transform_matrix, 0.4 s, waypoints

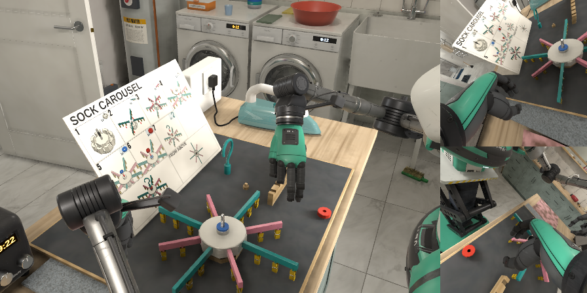R 377 -151 114, -5 -2 -100, -32 95 0, 53, tips 15 13 124, 24 81 126, 6 81 125, -10 40 66, -21 39 60. L 579 188 133, 0 0 -100, -61 79 0, 24, tips 15 -27 124, 23 -67 125, 6 -66 126, -10 -40 66, -22 -39 60. Base. Camera 201 556 648, 39 -76 -52, -89 -46 0
right matrix: -0.945 -0.322 -0.051 0.377 -0.322 0.947 -0.015 -0.151 0.053 0.002 -0.999 0.114; gripper: 0.053; thumb: 0.015 0.013 0.124; index: 0.024 0.081 0.126; middle: 0.006 0.081 0.125; ring: -0.010 0.040 0.066; little: -0.021 0.039 0.060
left matrix: -0.793 -0.610 0.004 0.579 -0.610 0.793 -0.003 0.188 -0.002 -0.005 -1.000 0.133; gripper: 0.024; thumb: 0.015 -0.027 0.124; index: 0.023 -0.067 0.125; middle: 0.006 -0.066 0.126; ring: -0.010 -0.040 0.066; little: -0.022 -0.039 0.060
base: 0.000 0.000 0.000

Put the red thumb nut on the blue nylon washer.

right matrix: -0.880 -0.476 0.001 0.321 -0.476 0.880 0.004 -0.208 -0.002 0.003 -1.000 0.071; gripper: 0.044; thumb: 0.015 0.017 0.124; index: 0.024 0.076 0.126; middle: 0.006 0.076 0.125; little: -0.022 0.040 0.059
left matrix: -0.793 -0.610 0.004 0.579 -0.610 0.793 -0.002 0.188 -0.002 -0.004 -1.000 0.132; thumb: 0.015 -0.028 0.124; middle: 0.006 -0.067 0.126; little: -0.022 -0.039 0.059
